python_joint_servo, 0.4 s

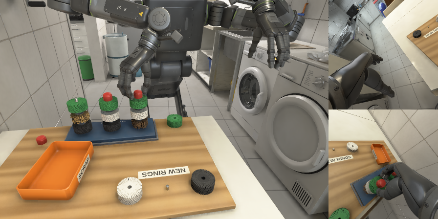R joints 110 38 -110 114 71 -102 135, 465 -221 168, 0 1 -100, 46 -89 -1, 38, tips 15 21 124, 24 73 125, 6 74 125, -10 40 66, -22 39 59. L joints 81 47 -56 119 59 -99 60, 482 184 259, 0 0 -100, -100 0 0, 96, tips 15 12 123, 21 -106 124, 4 -106 125, -13 -107 122, -28 -104 102. Torso joints 251. Base. Camera 1025 -252 421, -85 18 -49, 20 98 1
right.servo_j([1.917, 0.671, -1.911, 1.986, 1.243, -1.788, 2.361])
right.gripper.move(0.038)
right.move_thumb(0.015, 0.021, 0.124)
right.move_index(0.024, 0.073, 0.125)
right.move_middle(0.006, 0.074, 0.125)
right.move_ring(-0.010, 0.040, 0.066)
right.move_little(-0.022, 0.039, 0.059)
left.servo_j([1.418, 0.813, -0.983, 2.078, 1.021, -1.733, 1.042])
left.gripper.move(0.096)
left.move_thumb(0.015, 0.012, 0.123)
left.move_index(0.021, -0.106, 0.124)
left.move_middle(0.004, -0.106, 0.125)
left.move_ring(-0.013, -0.107, 0.122)
left.move_little(-0.028, -0.104, 0.102)
torso.move(0.251)
base.move(0.000, 0.000, 0.000)

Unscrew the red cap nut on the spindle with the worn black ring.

right.servo_j([2.026, 0.489, -2.087, 1.742, 1.629, -1.809, 2.771])
right.move_index(0.024, 0.072, 0.125)
right.move_ring(-0.010, 0.040, 0.065)
right.move_little(-0.021, 0.039, 0.059)
left.servo_j([1.424, 0.814, -0.986, 2.080, 1.025, -1.733, 1.045])
torso.move(0.250)
